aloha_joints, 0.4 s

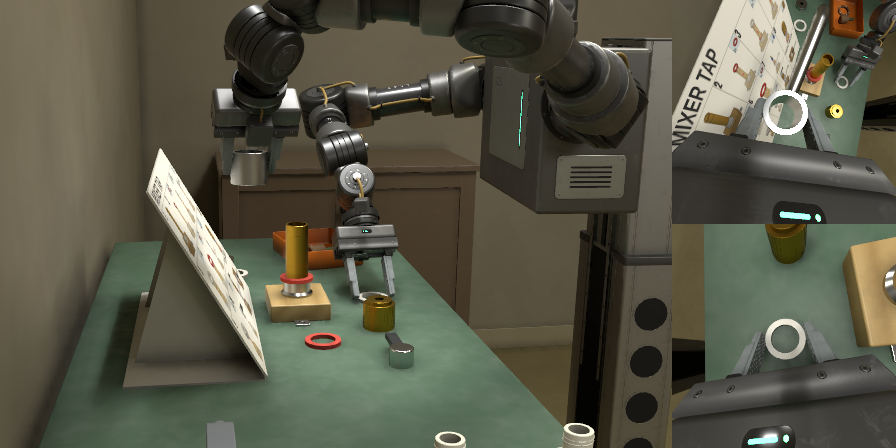R joints 82 16 -106 115 -38 -11 -100, 382 62 837, -9 61 -79, 99 15 0, 54. L joints 123 48 -118 81 -57 48 -123, 597 315 1105, 10 -61 -79, -99 -16 0, 51. Torso joints 696. Base. Camera 591 1472 1281, -10 -97 -22, -100 10 1
[2.141, 0.837, -2.065, 1.416, -0.993, 0.839, -2.148, 0.46, 1.429, 0.281, -1.849, 2.002, -0.660, -0.198, -1.740, 0.49, 0.696, 0.000, 0.000, 0.000]

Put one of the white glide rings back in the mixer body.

[2.142, 0.840, -2.064, 1.417, -0.992, 0.840, -2.148, 0.37, 1.517, 0.287, -1.797, 2.087, -0.713, -0.208, -1.577, 0.40, 0.696, 0.000, 0.000, 0.000]
